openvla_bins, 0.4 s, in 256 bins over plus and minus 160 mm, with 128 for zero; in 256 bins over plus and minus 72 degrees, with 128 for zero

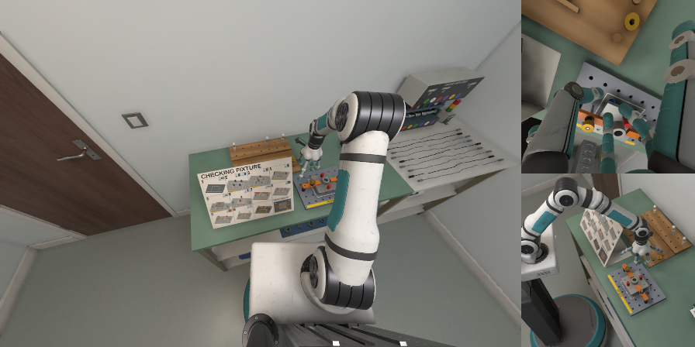R 256 -44 951, 1 60 80, 98 15 -13, 35, tips 0 -25 146, 112 -36 129, 15 20 147, -15 21 147, -113 -37 129. Base. Camera 861, 0 -59 -81

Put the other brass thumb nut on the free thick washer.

126 127 136 128 128 128 56 128 128 128 128 128 128 128 128 128 128 128 128 128 128 128 128 128 128
